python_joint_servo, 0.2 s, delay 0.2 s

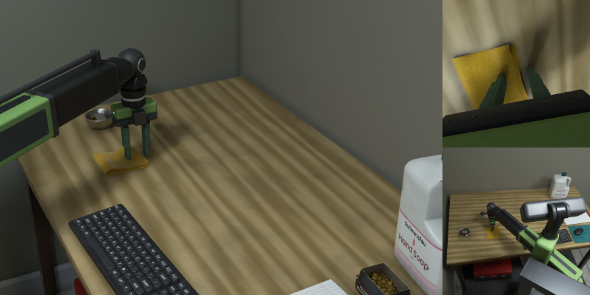R joints -73 207 1 -91 -57, 252 693 16, -1 0 -100, 76 64 -1, 41. Torso joints 447. Camera 887 -944 948, -21 86 -47, 97 23 -1
arm.servo_j([-1.270, 0.207, 0.018, -1.580, -1.001])
arm.gripper.move(0.041)
torso.move(0.447)

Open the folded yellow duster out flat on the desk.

arm.servo_j([-1.251, 0.209, 0.010, -1.574, -1.020])
